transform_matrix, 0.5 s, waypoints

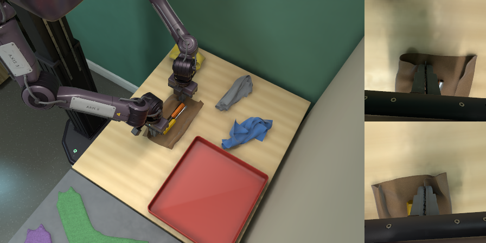R 419 -67 818, 0 0 -100, -100 0 0, 2. L 426 130 817, 0 0 -100, 100 0 0, 2. Base. Camera 799 -510 1957, -24 42 -88, 85 53 2
right matrix: -0.004 -1.000 0.003 0.419 -1.000 0.004 -0.001 -0.067 0.001 -0.003 -1.000 0.818; gripper: 0.002
left matrix: 0.005 1.000 0.001 0.426 1.000 -0.005 -0.002 0.130 -0.002 0.001 -1.000 0.817; gripper: 0.002
base: 0.000 0.000 0.000

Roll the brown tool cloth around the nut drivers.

right matrix: -0.005 -1.000 0.001 0.417 -1.000 0.005 -0.003 -0.068 0.003 -0.001 -1.000 0.824; gripper: 0.001
left matrix: 0.004 1.000 0.004 0.424 1.000 -0.004 -0.001 0.131 -0.001 0.004 -1.000 0.824; gripper: 0.003
